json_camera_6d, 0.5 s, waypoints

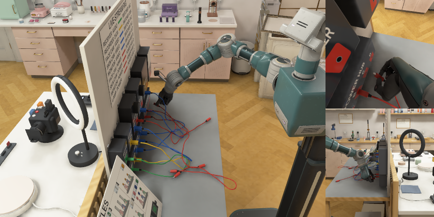R -38 -12 1622, -52 84 17, 11 -13 99, 1, tips 19 35 106, 18 56 108, 6 46 62, -10 43 55, -22 42 50. Base. Camera 972, -3 -81 -58
{"arm": {"position": [-0.038, -0.012, 1.622], "rotation": [-0.849, -0.528, 0.028, 0.110, -0.126, 0.986], "gripper": 0.001, "thumb": [0.019, 0.035, 0.106], "index": [0.018, 0.056, 0.108], "middle": [0.006, 0.046, 0.062], "ring": [-0.010, 0.043, 0.055], "little": [-0.022, 0.042, 0.050]}, "base": [0.000, 0.000, 0.000]}

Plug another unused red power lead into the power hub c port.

{"arm": {"position": [0.013, -0.022, 1.640], "rotation": [-0.795, -0.607, -0.016, 0.243, -0.342, 0.908], "gripper": 0.000, "thumb": [0.019, 0.047, 0.098], "index": [0.022, 0.044, 0.100], "middle": [0.006, 0.046, 0.061], "ring": [-0.010, 0.044, 0.054], "little": [-0.022, 0.042, 0.050]}, "base": [0.000, 0.000, 0.000]}
